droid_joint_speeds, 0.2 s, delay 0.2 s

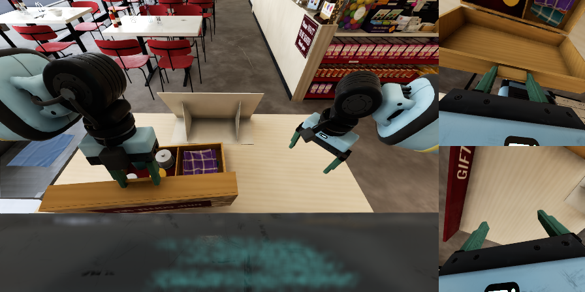R joints 90 60 -79 123 87 -95 -67, 374 -268 235, 0 0 -100, 78 63 0, 104. L joints 98 47 -76 133 -69 100 -87, 264 173 303, -23 -2 -97, 9 -100 0, 60. Torso joints 507. Base. Head 0 52. Camera 103 -1 626, 62 0 -78, 0 -100 0

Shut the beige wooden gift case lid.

[0.00, 0.00, 0.00, 0.00, 0.00, 0.00, 0.00, 0.05, 0.03, -0.03, 0.02, -0.15, -0.15, 0.06, -0.14, 0.51, 0.000, 0.000, 0.000, 0.00, 0.00, 0.00]
